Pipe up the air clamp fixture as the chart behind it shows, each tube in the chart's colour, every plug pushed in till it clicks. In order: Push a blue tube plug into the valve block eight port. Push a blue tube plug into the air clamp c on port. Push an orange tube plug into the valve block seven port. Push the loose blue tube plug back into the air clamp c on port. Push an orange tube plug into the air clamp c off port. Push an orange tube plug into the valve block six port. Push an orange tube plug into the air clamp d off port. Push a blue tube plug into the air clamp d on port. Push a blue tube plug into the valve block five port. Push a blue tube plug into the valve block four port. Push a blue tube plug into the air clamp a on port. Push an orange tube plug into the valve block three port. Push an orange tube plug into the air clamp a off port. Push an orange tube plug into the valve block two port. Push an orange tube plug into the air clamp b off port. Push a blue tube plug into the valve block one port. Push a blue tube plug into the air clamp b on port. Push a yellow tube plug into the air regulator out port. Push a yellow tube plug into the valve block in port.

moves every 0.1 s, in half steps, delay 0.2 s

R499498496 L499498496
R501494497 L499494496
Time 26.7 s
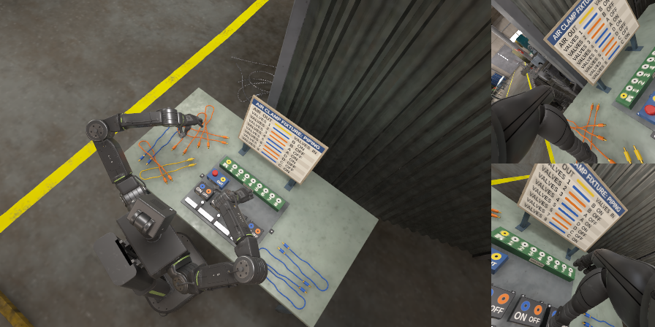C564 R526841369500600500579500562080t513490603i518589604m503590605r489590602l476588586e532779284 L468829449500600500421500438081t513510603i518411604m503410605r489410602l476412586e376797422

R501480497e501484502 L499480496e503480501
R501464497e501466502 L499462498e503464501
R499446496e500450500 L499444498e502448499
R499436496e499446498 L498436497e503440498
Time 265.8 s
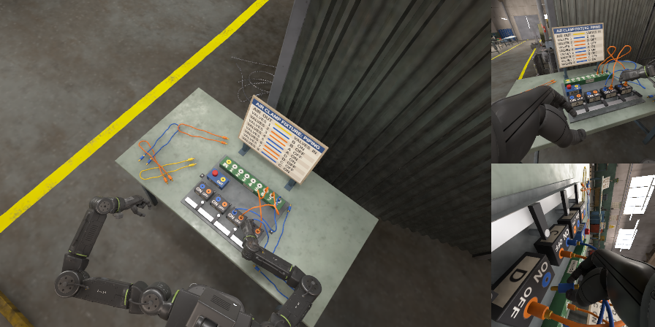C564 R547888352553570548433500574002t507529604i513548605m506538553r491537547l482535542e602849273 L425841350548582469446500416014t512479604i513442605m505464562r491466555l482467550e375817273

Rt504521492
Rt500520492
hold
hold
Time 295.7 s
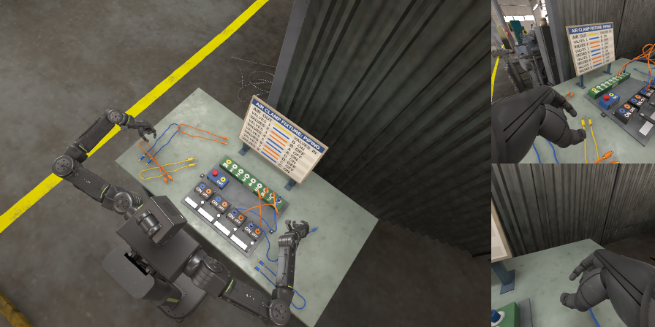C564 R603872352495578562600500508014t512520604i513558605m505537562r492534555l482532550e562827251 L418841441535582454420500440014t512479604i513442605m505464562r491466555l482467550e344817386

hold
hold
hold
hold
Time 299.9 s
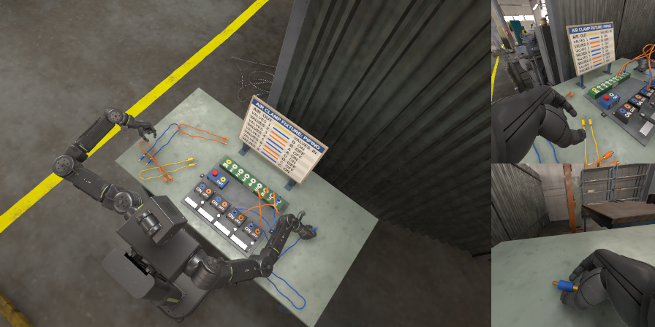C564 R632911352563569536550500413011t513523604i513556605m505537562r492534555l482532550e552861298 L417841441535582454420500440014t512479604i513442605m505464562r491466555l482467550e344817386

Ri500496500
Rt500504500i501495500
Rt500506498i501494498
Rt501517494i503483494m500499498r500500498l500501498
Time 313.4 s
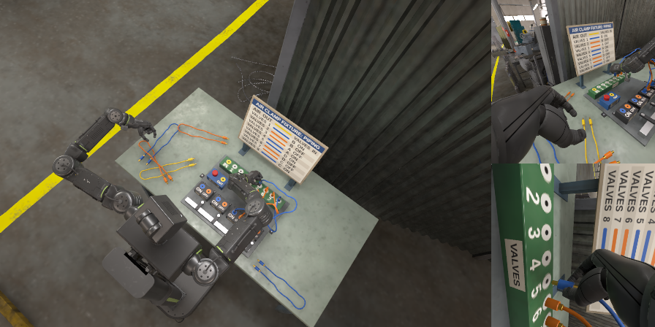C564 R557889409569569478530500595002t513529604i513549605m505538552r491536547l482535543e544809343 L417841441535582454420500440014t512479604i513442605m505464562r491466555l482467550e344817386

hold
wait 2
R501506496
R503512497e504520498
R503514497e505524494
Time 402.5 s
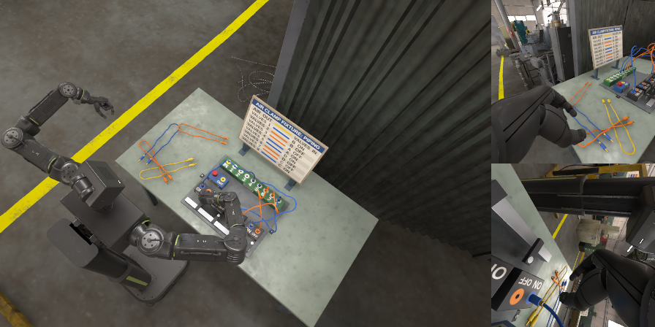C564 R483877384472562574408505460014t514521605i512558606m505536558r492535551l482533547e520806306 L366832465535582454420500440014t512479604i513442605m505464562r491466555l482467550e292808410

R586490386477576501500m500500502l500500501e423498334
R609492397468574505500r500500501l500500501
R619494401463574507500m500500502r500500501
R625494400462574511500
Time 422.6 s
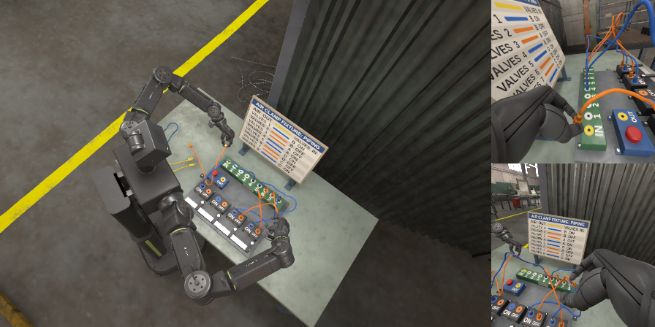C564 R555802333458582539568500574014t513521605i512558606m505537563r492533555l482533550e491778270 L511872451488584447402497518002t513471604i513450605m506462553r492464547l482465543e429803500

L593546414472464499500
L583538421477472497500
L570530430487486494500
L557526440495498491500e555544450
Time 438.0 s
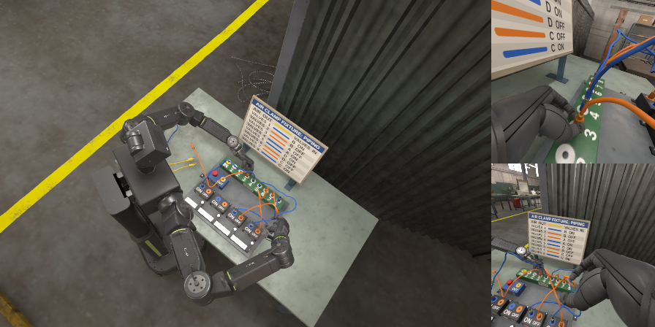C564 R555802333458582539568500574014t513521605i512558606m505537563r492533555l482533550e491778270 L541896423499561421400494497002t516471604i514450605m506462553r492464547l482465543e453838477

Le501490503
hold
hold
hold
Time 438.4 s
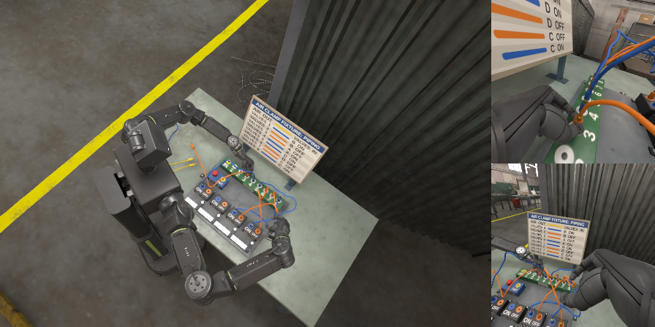C564 R555802333458582539568500574014t513521605i512558606m505537563r492533555l482533550e491778270 L541895423499562421400493496002t513471604i514450605m506462553r492464547l482465543e453836478

hold
Lt502486496i502514495
Lt501500500i500501500
L495494507t500501500i500499500
L494488515t500501500i500499500
L492478527t500502499i500499499
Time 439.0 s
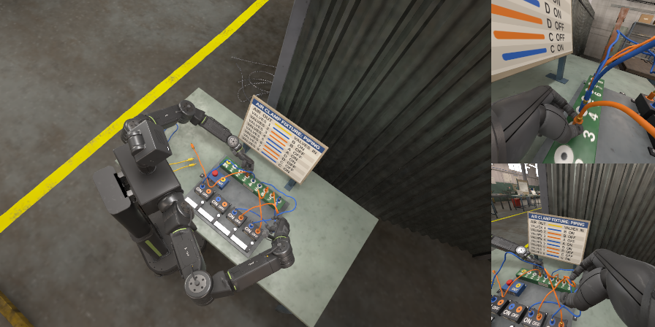C564 R555802333458582539568500574014t513521605i512558606m505537563r492533555l482533550e490778270 L541895423499562421400493497003t512472604i513449605m506462553r492464547l482465543e453835478

L487466540i500499499
L456448555t501506500i500495500m500501503r500501503l500501502
L417432568m500502504l501502503e421442579
L383432577m500501506r500502506l501502505e390436589
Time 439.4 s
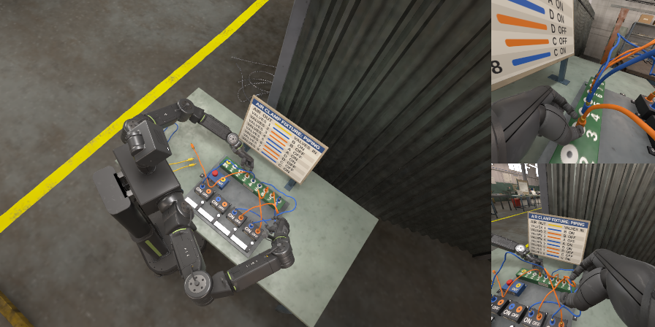C564 R555802333458582539568500574014t513521605i512558606m505537563r492533555l482533550e491778270 L540892427499562421400493496006t512473603i513447605m506462553r492464547l482465543e452834480

L362438583500500500500t500502501m500500505r500500503l500500503e371438583
L359444591503498499500m500499505r500500503l500500503e360442569
L363444597505496498500r500500502
L372436601509494500500
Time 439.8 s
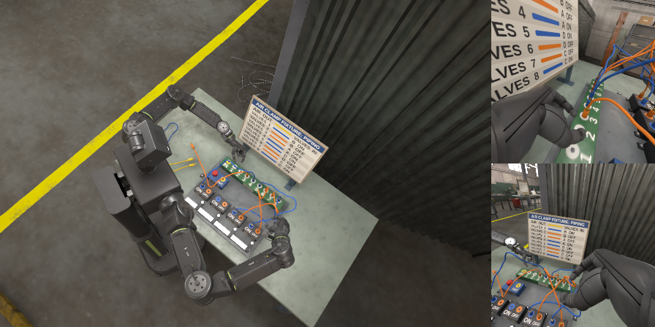C564 R555802333458582539568500574014t513521605i512558606m505537563r492533555l482533550e491778270 L524882439500562422400494496013t513479604i513442605m506464559r492466552l482467547e436824494

L378426601511492500500i499500500r500500501l500500501
L381416600511492500500r500500501
L384410599512490499500
L386406600512490499500r500501501
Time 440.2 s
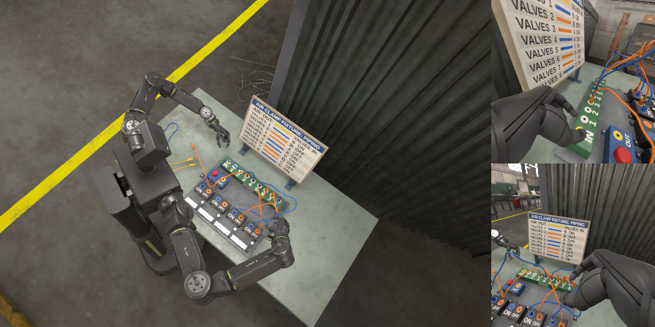C564 R555802333458582539568500574014t513521605i512558606m505537563r492533555l482533550e491778270 L506873453503565424400495492014t513479605i513442605m506463562r492465554l482467549e412814502

L386406598513490501500
L388404599513492501500
L389406597513492501500
L389406597513490501500
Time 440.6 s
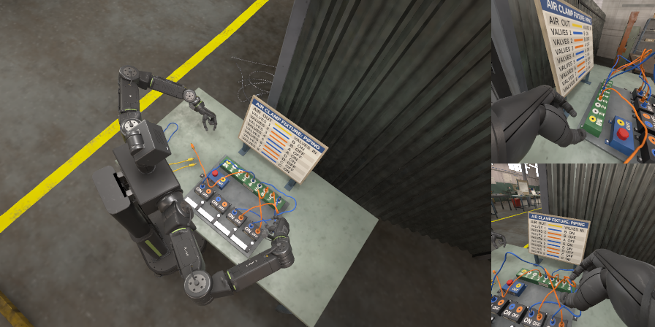C564 R555802333458582539568500574014t513521605i512558606m505537563r492533555l482533550e491778270 L487859470508570429401497485014t513479605i512442605m506463562r492466555l482467550e386806500

L387406597513490501500e408500446
L386408600513490501500e422506448
L386416600513490501500e437514455
L393440593511490500500
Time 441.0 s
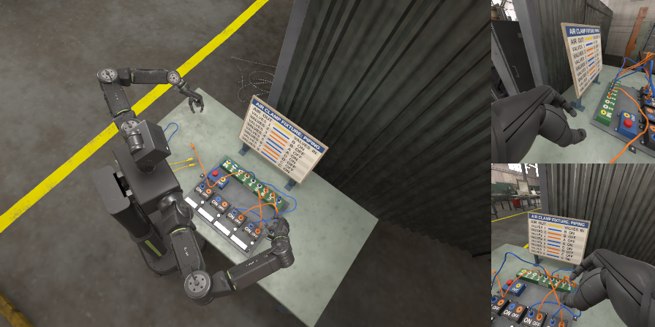C564 R555802333458582539568500574014t513521605i512558606m505537563r492533555l482533550e491778270 L468842488513576436402498478014t513479605i512442605m506463562r492466555l482467550e368804492

L404468582510492502500
L423494564508494501500
L444510547
L466514528504498502500
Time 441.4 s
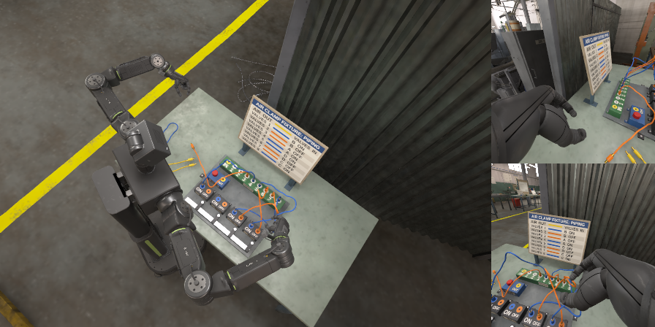C564 R554802333458582539568500574014t513521605i512558606m505537563r492533555l482533550e491778270 L452831503516580442404500473014t513479605i512442605m506463562r492466555l482467550e358806485

hold
hold
hold
hold
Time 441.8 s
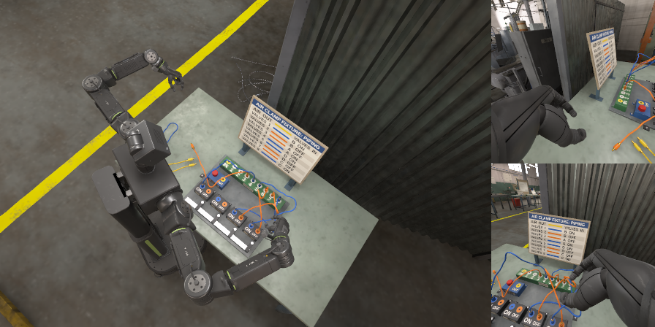C564 R554802333458582539568500574014t513521605i512558606m505537563r492533555l482533550e491778270 L443832511517582445404500471014t513479605i512442605m506463562r492466555l482467550e356806483

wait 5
B497500503
B487500512
L495498496 B473500525
B460499538
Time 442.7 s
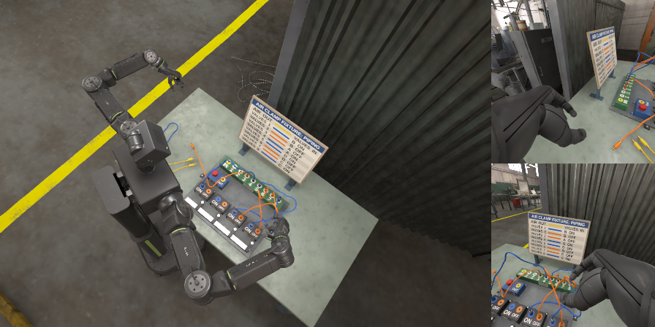C564 R555802334458582538567500574014t513521605i512558606m505537563r492533555l482533550e491778270 L443833511517582445405499470014t513479605i512442605m506463562r492466555l482467550e355806483

B450498547
B444498553
B441498556
B442498556
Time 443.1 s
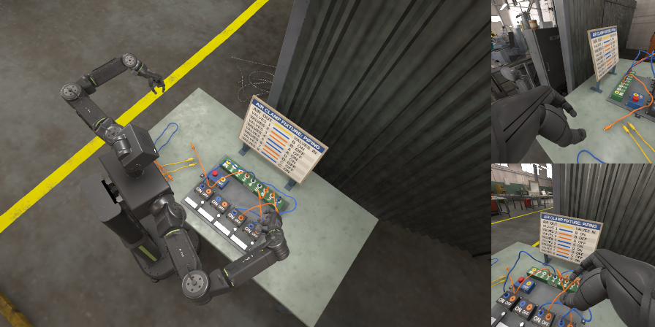C564 R545802339454582534559500580014t513521605i512558606m505537563r492533555l482533550e487778268 L415833503522582447408499460014t513479605i512442605m506463562r492466555l482467550e330806466

B446498552
B454498544
B464499534
B477500521
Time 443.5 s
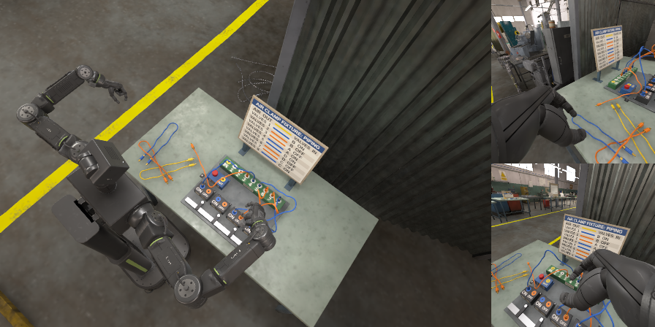C564 R528801345449582526545500589014t513521605i512558606m505537563r492533555l482533550e484778267 L373833485531582452416500446014t513479605i512442605m506463562r492466555l482467550e297806436

B491500508
hold
hold
hold
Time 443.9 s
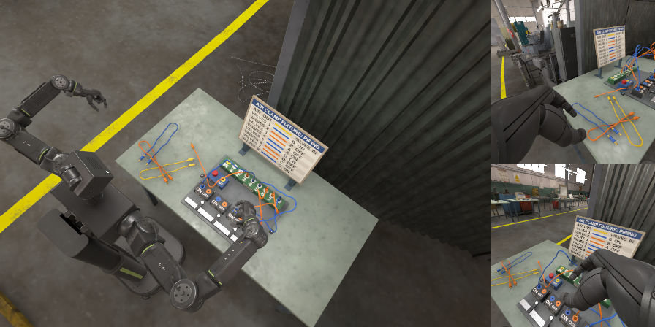C564 R520801345448582523539499592014t513521605i512558606m505537563r492533555l482533550e483778265 L355832475535582454420500440014t513479605i512442605m506463562r492466555l482467550e284806421

hold
hold
hold
hold
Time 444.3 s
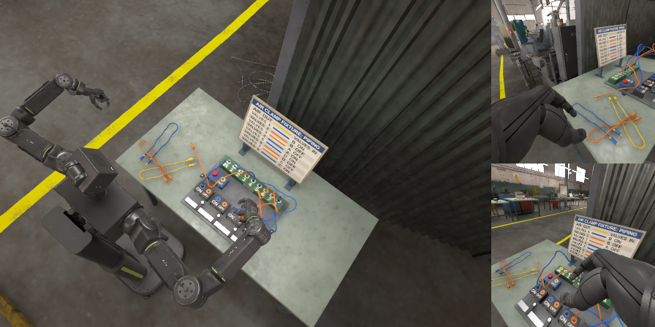C564 R522802347447582522539500592014t513521605i512558606m505537563r492533555l482533550e483778265 L358833477534582454420499440014t513479605i512442605m506463562r492466555l482467550e284806421

hold
L501500501
hold
hold
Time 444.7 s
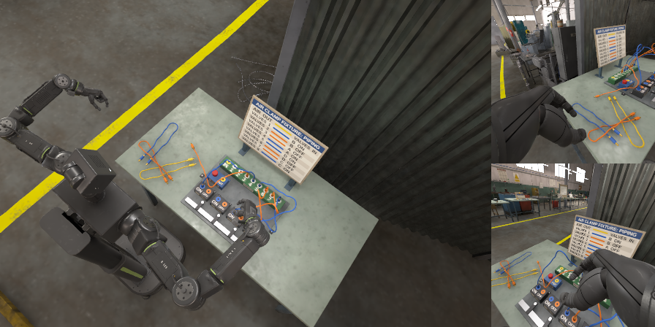C564 R521802346448582522539500592014t513521605i512558606m505537563r492533555l482533550e483778265 L357833476534582454420500440014t513479605i512442605m506463562r492466555l482467550e284806421

hold
R478504515509498505500e491490497
R454512534517498511500e484480496
R420520562530494520500e482476496
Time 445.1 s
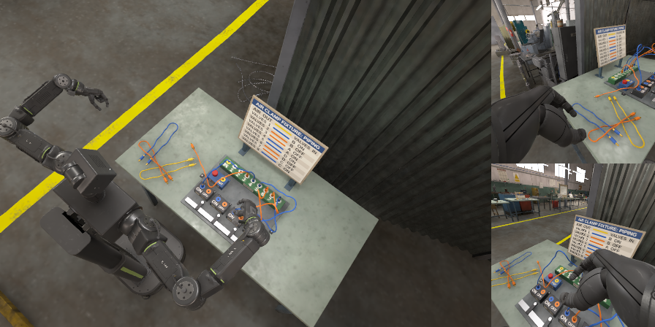C564 R521802346448582522539500592014t513521605i512558606m505537563r492533555l482533550e483778265 L357833476534582454420500440014t513479605i512442605m506463562r492466555l482467550e284806421

R395526582539494529500e491496495
R378532594546490533500
R373534600548488534500
R370534603549486535500
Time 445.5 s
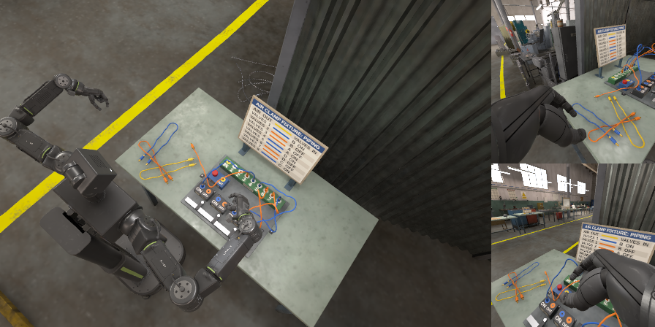C564 R511804355440573531537491593014t513521605i512558606m505537563r492533555l482533550e481775265 L357833476534582454420500440014t513479605i512442605m506463562r492466555l482467550e284806421

R368534604548484537500
R370536605546482536500
R370540608542482534500
R380552612530490529500
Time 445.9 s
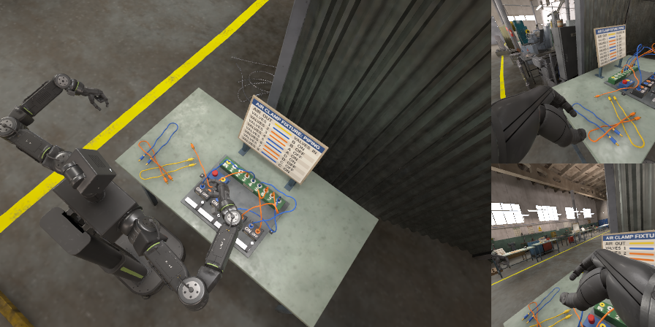C564 R492809371426553542534475591014t513521605i512558606m505537563r492533555l482533550e487786266 L357833476534582454420500440014t513479605i512442605m506463562r492466555l482467550e284806421

R393566616516500524500
R414586617492514517500
R437600616472526512500
R459612613454536508500
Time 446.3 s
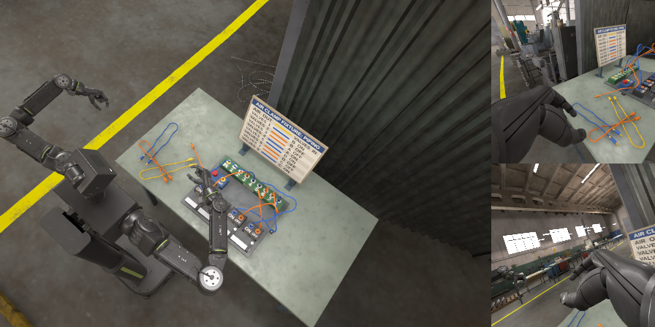C564 R472815389415529544532462587014t513521605i512558606m505537563r492533555l482533550e500806279 L357833476534582454420500440014t513479605i512442605m506463562r492466555l482467550e284806421

R475618611442544506500e537518629
R485624609434544506500
R487632606431544506500
R490634606434540506500
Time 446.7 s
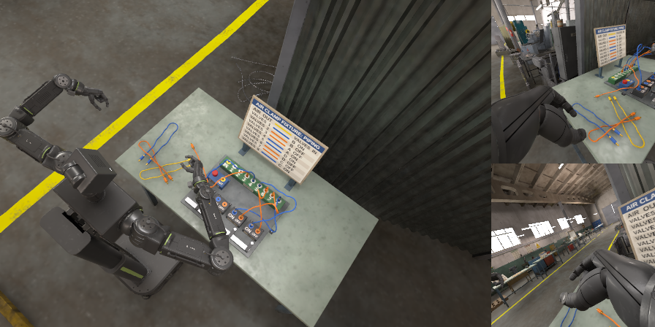C564 R462834412421530553550482585014t513521605i512558606m505537563r492533555l482533550e507817298 L357833476534582454420500440014t513479605i512442605m506463562r492466555l482467550e284806421

R494634605439538503500e492530657
R497636602450534494500e477536652
R501636598460532484500e463544644
R504638595471530470500e447556634
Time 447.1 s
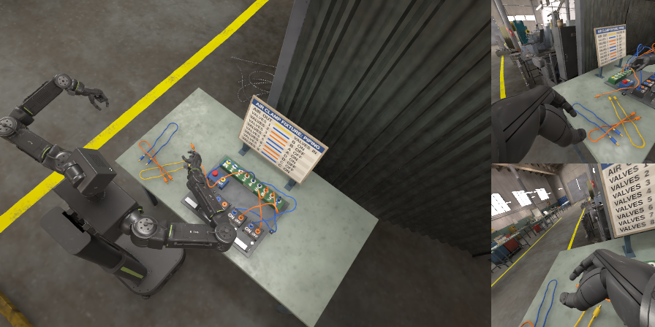C564 R461857430431547555568515572014t513521605i512558606m505537563r492533555l482533550e509821323 L357833476534582454420500440014t513479605i512442605m506463562r492466555l482467550e284806421

R508636590479530458500e434564625
R511626579485526455500e427562610
R509608566489522456500e426556595
R507584551491518463500e433544577
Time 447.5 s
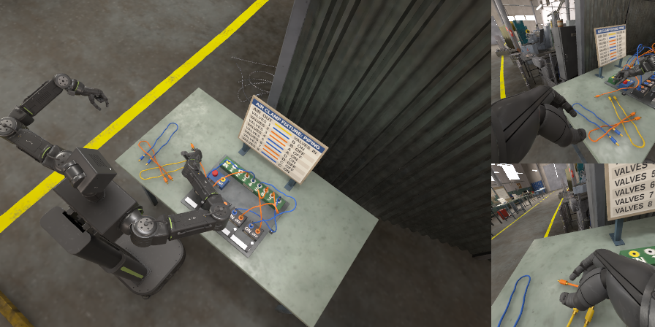C564 R462881446447565554580518557014t513521605i512558606m505537563r492533555l482533550e502830345 L357833476534582454420500440014t513479605i512442605m506463562r492466555l482467550e284806421

R504562537494514472500e442534561
R503536523497510480500
hold
hold
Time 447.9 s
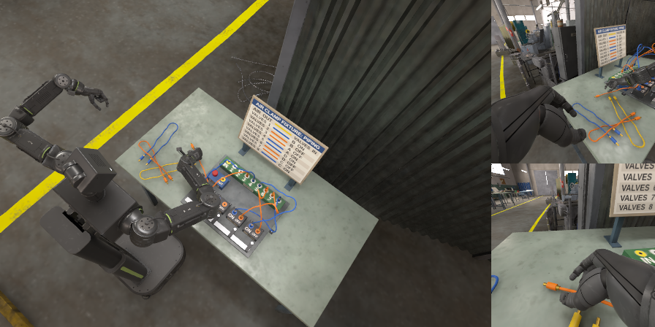C564 R464896455466577554588505548014t513521605i512558606m505537563r492533555l482533550e491837358 L357833477534582454420500440014t513479605i512442605m506463562r492466555l482467550e284806421

hold
hold
hold
hold
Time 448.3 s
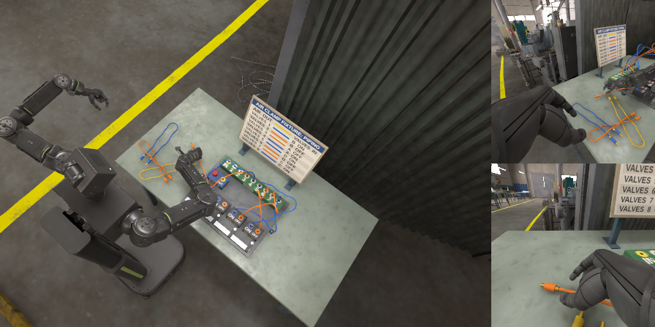C564 R464899457473579554589500545014t513521605i512558606m505537563r492533555l482533550e489839360 L357833476534582454420500440014t513479605i512442605m506463562r492466555l482467550e284806421

R503498497
hold
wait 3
R499504507
R496510518
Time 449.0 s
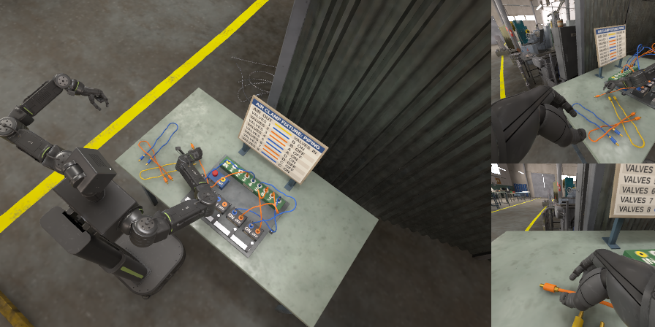C564 R465899458473579555589500545014t513521605i512558606m505537563r492533555l482533550e489839360 L357833476534582454420500440014t513479605i512442605m506463562r492466555l482467550e284806421

R494518533
R490524543
R488534544500500503500
R490540540
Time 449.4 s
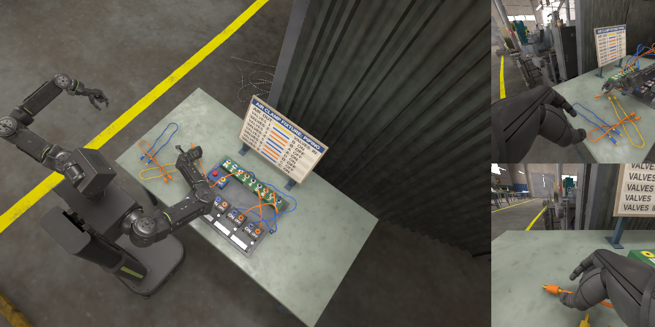C564 R464901461473579554589500545014t513521605i512558606m505537563r492533555l482533550e486839363 L357833476534582454420500440014t513479605i512442605m506463562r492466555l482467550e284806421

R494540524
R497534511
R499522501
hold
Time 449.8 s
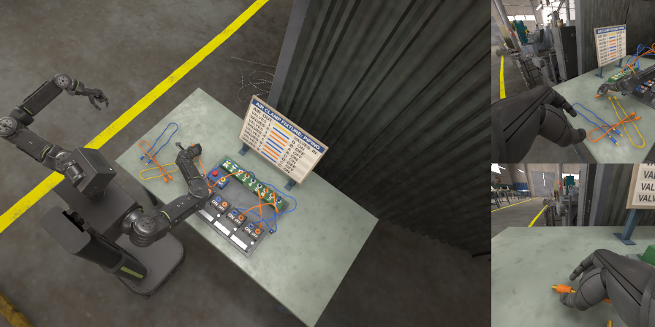C564 R463908468472579554589501545014t513521605i512558606m505537563r492533555l482533550e479843368 L357833477534582454420500440014t513479605i512442605m506463562r492466555l482467550e284806421

hold
R500500497
hold
hold
R501504499500498497500
